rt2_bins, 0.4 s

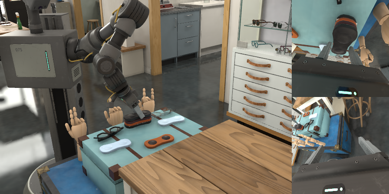R 497 -69 311, 25 74 -62, 83 -49 -25, 110. L 256 539 227, -28 38 -88, -80 -59 0, 55. Camera 1413 793 789, -91 -17 -38, -17 99 -5

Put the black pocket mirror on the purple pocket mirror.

0 128 128 128 128 128 128 0 128 128 127 128 128 128 79
